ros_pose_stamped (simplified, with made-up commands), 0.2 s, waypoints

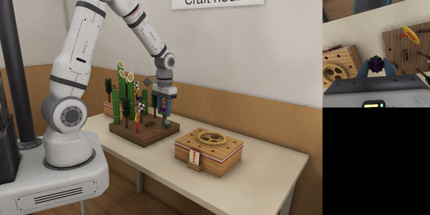R 459 138 165, -1 0 -100, -30 95 0, 41. Base. Camera 69 -748 507, 37 87 -31, 92 -39 1
pose: {position: {x: 0.4592, y: 0.1375, z: 0.1650}, orientation: {x: 0.150, y: -0.989, z: -0.001, w: 0.004}}
gripper: {position: 0.0407}
base: {forward: 0.0000, left: 0.0000, turn_left: 0.000}

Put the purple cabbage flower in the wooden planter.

pose: {position: {x: 0.4796, y: 0.0811, z: 0.1718}, orientation: {x: 0.167, y: -0.986, z: -0.001, w: 0.004}}
gripper: {position: 0.0392}
base: {forward: 0.0000, left: 0.0000, turn_left: 0.001}
